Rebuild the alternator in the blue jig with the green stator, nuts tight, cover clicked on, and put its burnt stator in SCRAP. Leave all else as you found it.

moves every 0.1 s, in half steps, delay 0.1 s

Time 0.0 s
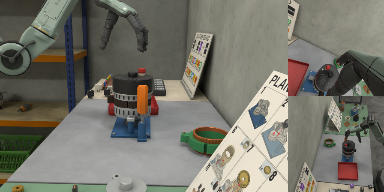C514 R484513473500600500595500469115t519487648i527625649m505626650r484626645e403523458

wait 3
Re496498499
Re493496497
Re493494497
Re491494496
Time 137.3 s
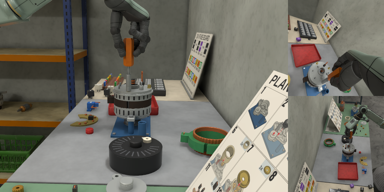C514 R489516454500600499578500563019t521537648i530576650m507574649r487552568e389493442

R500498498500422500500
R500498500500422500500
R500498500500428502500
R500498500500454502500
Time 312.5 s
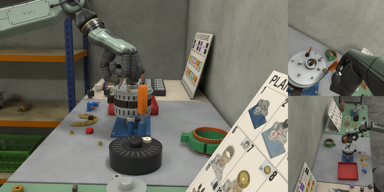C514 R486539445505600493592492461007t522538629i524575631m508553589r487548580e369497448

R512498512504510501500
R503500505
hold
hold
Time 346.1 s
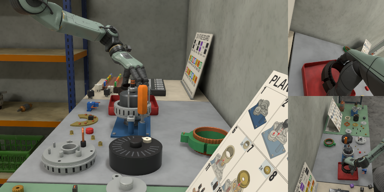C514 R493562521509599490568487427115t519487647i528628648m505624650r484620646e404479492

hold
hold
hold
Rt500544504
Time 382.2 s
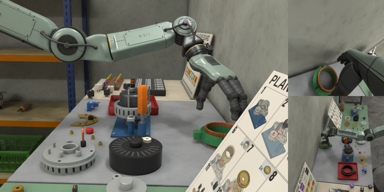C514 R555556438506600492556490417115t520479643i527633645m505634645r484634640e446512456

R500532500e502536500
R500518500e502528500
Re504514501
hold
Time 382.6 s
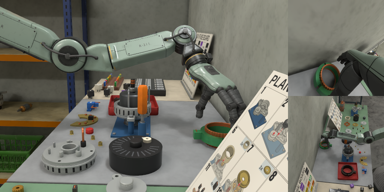C514 R555562438506600492555490417115t520479643i527633645m505634645r484634640e446519456

hold
hold
hold
R506510501
R512516502
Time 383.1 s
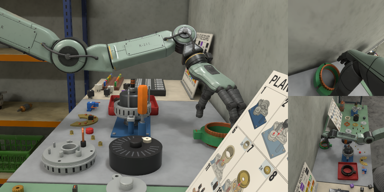C514 R555562438505600492555490417115t520479643i527633645m505634645r484634640e446519456

R514520501
R514524501
R508524500
R502524500
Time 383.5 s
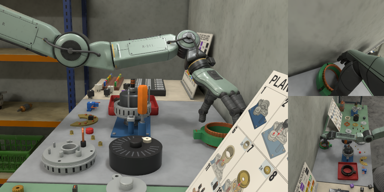C514 R558566438505600492556490417115t520479643i527633645m505634645r484634640e449515457

R500526502
R500524502
R500522500
R500516500
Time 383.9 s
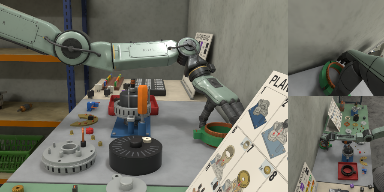C514 R558572439505600492556490417115t520479643i527633645m505634645r484634640e449514457

R500510500
hold
hold
hold
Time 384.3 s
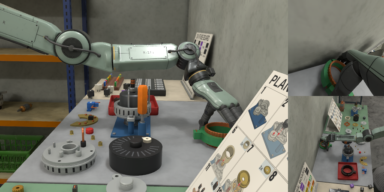C514 R558574439506600492556490417115t520479643i527633645m505634645r484634640e449514457

Rt500504502i500496502m500497502r500498502
Rt500508504i500493504m500494504r500494504
Rt500510505i500490505m500491504r500491504
Rt500511504i500494502m500489503r500489503
Rt500499499i500500499m500489501r500489501
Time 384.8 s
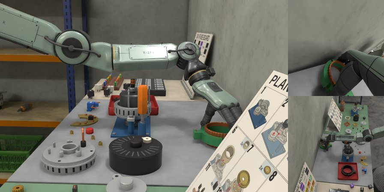C514 R558574439506600492556490417115t519484646i527629647m505628649r484629644e449514457

Rt500511503i500493502m500499500r500497501
Rt500526506i499485505m500496501r500501500
Rt500542505i499478506m500492501
Rt501544504i499473506m501487501
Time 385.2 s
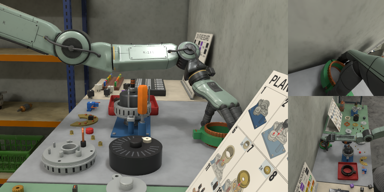C514 R558574439506599492556490417115t519487647i527628648m505626649r484621646e449514457

Rt501541503i499470506r500493501
R500502498t501538503m501484501r500491502
Rr500493501
Rt501539503r501496501
R500498500
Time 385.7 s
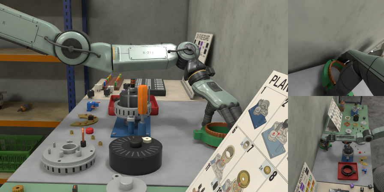C514 R558574439506599491556489418115t520490648i528628648m505626649r483621646e449514457

R500490500e504480499
R500478500m501486501r500494501e504468499
R500462498e504460499
R500448500e504454499
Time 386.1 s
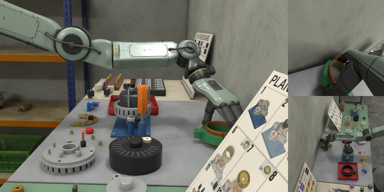C514 R558572439505600492556490417115t520490648i528629648m505626649r484621646e449511457

R500434502e502452500
R500428502e502454500
R498436500e502454500
R498444500t499539503r501494501e502452500
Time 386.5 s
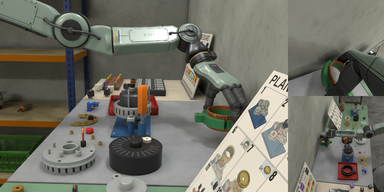C514 R558559439506600492555490417115t520490648i528629648m505626649r483621646e449502457

R498450500e502452500
R498450500e502452500
R498452500e502452500
R498448500e502452500
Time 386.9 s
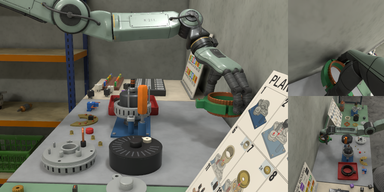C514 R558549438505600492555490417115t520490648i528628648m505626649r484621646e449492457

R498448502e502452500
R498448502e502452500
R498450502e502452500
R498448500e502452500
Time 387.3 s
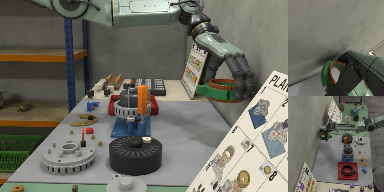C514 R558539439505600492555490417115t520490648i528628648m505626649r484621646e449482457

R498450500e502452500
R498450500e502452500
R498452500e502450500
R498460500e504450501
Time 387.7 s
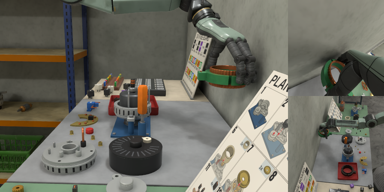C514 R558529439506600492555490417115t520490648i528628648m505626649r484621646e449472457

R498472500t498538503m501485501e506464501
hold
R498492502
hold
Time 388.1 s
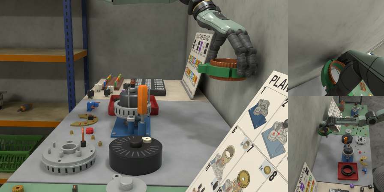C514 R558526438505600492556490417115t519490648i528628648m505626649r484621646e449464457

hold
hold
R485492505
R471494513
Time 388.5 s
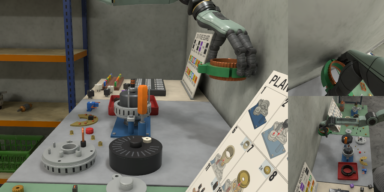C514 R558525439506600492555490417115t519490648i528628648m505626649r484621646e449465457

R457498520
R451496523498502500500
R444498524
R437498529
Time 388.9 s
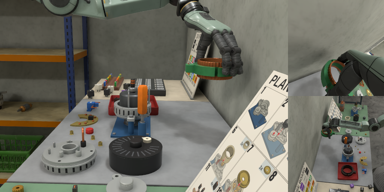C514 R549526443506599491555489417115t519490648i528628648m505626649r484621646e441480458

R428498533
R419500537498500502500
R411502540
R404502545498500502500
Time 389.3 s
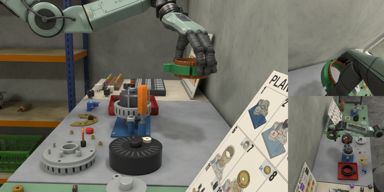C514 R533527450507599491555488417115t519490648i528628648m505626649r484621646e429495461

R402502544498500500500t500538504i498471506m500486501
R402502544
R402502544498500502500
R406502543
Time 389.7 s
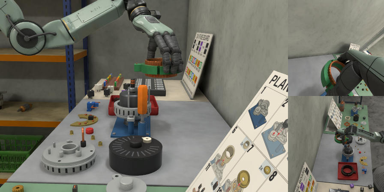C514 R512528460508599490555487417115t519489647i528628648m505626649r484620646e413508464

R417502539498500502500
R433504532
R453512522
R473520513
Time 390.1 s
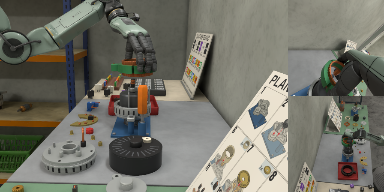C514 R495530468509599488555485417115t519488647i528628648m505625649r484620646e400515466

R491530506
R498534502
R498528500
R500516500
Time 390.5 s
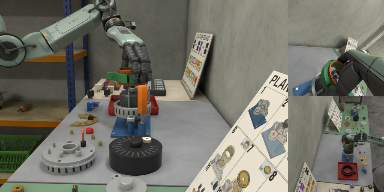C514 R493538469508599488555486417115t519489647i528628648m505625649r484620646e396517465

R498506500
R498498500
hold
hold
Rt501539504
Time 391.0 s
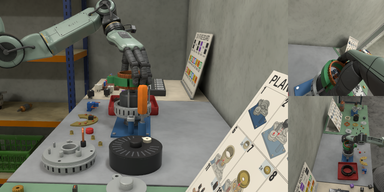C514 R493540469508599488555486417115t519489647i528628648m505625649r484620646e395518465

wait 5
R498492500
hold
R498494500
hold
hold
R498498498502502502500
R499504496503502505500
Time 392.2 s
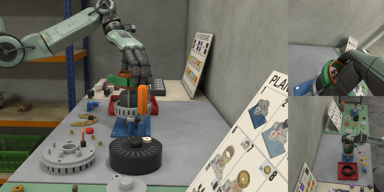C514 R493539469508599488555486417115t519489647i528628648m505625649r484620646e395518465

R498506498504500503500
R498504500
R498502500502500500500
R500502500
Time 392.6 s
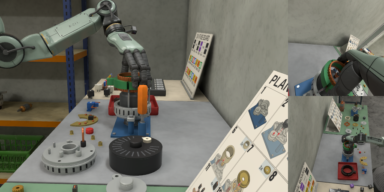C514 R493542468506599491554489417115t519489647i528628648m505625649r484620646e395518464

R498504500
R498506500
hold
hold
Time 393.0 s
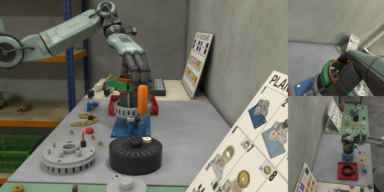C514 R493543468506599491554489417115t520489647i528628648m505625649r484620646e395518464

hold
R498504500
R498514500
R498520500
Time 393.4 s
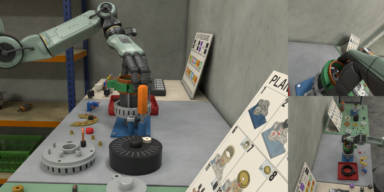C514 R493544468506599491554489417115t520489647i528628648m505625649r484620646e395518464

R500522500
R500522498
R498524498
R498524500
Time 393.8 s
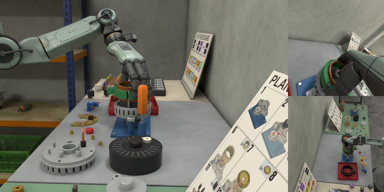C514 R493549468506599491555489417115t520488647i527628648m505625649r484620646e393519463

R498524500
R498518498t500538504i498471506m501487501
R500512498
R500510498
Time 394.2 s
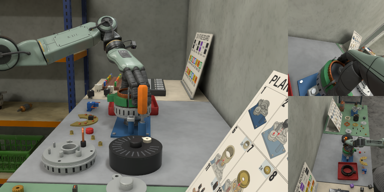C514 R493555468506599491555489417115t520488647i527628648m505625650r484620646e392520463

R498508500
R498510500
R500512498
R498512498
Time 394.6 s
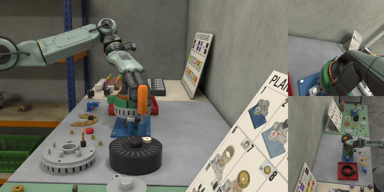C514 R493556468507599491554488417115t520488647i527628648m505625650r484620646e392520463

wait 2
R498510498t499519504i499486504m501493501r501498500
R498506498t501500500i500499500m500500501r500500501
Rt500500501i500501500m500501500r500501500
Rt500501501
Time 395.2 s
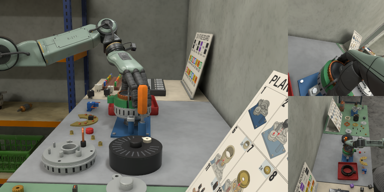C514 R493556468506599491554489417115t520486647i528629648m505626650r484620646e392520463

Rt500501500i500500499m500501499r500501500
Ri500500499m500501499r500502500
Rt500501501i499504497m500505497r500506499
Rt500498498i499507495m500508495r500510496
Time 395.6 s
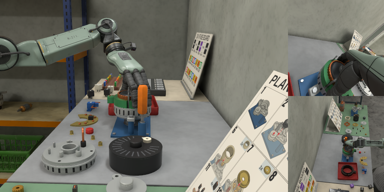C514 R493556469506599491555490417115t520480645i528631646m505628649r484622646e392520463

Rt499497497
Rt499498497i500501499m500501499
R500500498t499499497i500498502m500497502
R500486500t500501500i500497503e502486500
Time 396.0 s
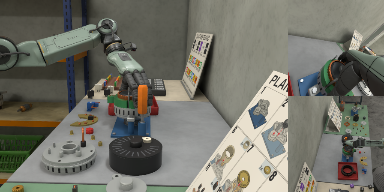C514 R493557468506599491554490417115t520478643i527637642m505635644r484632642e392520462

R500470502t500502502i500497502e502470500
R500456500i500497501e502460502
R500448500t500502501i500498501e502458500
R500450500e502458500
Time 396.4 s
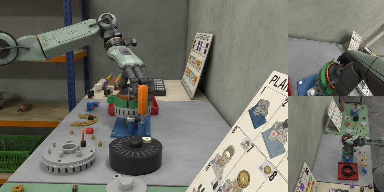C514 R493551468506599491554489417115t519479643i527633645m505632646r484632642e392514463

R500460500e502458500
R500462500e500458500
R500460500e500458500
R500458500e500458500
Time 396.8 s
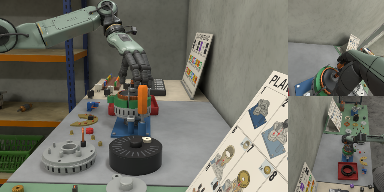C514 R493541468506599491554490417115t519481644i527632645m505632646r484632642e392505463

R500460500e500458500
R500460500e500458500
R500462500e500458500
R500470500e498460500
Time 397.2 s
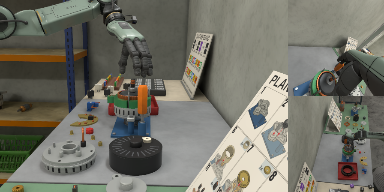C514 R493532468506599491554490417115t519481644i527632645m505632646r484632642e392496463

R498484500e498474500
hold
hold
hold
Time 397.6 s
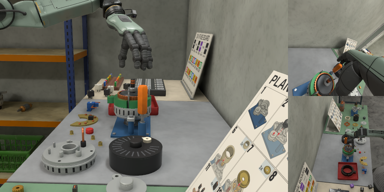C514 R493528468506599491554490417115t519481644i527632645m505632646r484632642e392490462

hold
hold
Rt500501501i501499501r500497500
Rt500503502i502497502m501498501r500475501
Rt500505503i503494503m502495502r501432482
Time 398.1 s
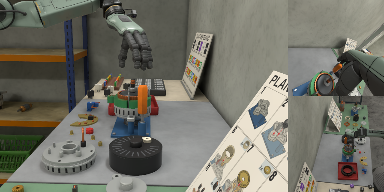C514 R493528468506599491554490417115t519481644i528632646m505632647r484629642e392490463

Rt500505503i503494503m503494503r502425453
Rr503452440
hold
hold
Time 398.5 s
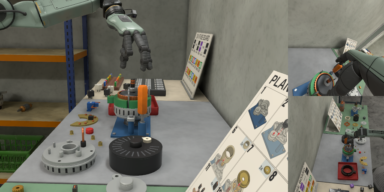C514 R493528468506599491554490417115t519487647i531626649m508626650r486549589e392490463

Rr500500495
R498500498t500507501i500498500m500497500r500500498
R490500486498494500500t500510501i500495500m500494500
R479500470498486498500t500509501i500494500m500491500
